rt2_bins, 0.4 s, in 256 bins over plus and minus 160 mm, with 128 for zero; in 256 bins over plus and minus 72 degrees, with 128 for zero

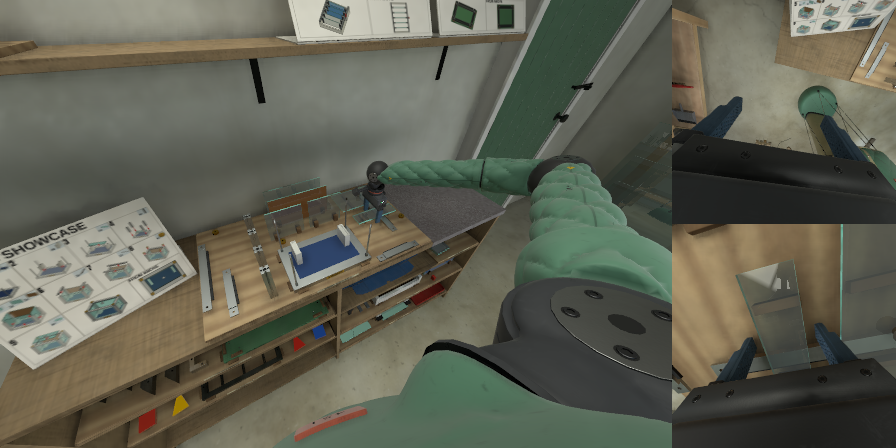R 732 -521 883, 0 1 -100, 100 0 0, 82. L 496 601 1435, 0 0 -100, 0 -100 0, 110. Base. Head -27 43. Camera 133 -37 1538, 64 -33 -69, -45 -89 0

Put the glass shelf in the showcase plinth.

0 128 128 128 128 128 128 146 128 128 128 128 128 128 0 128 128 128 128 128
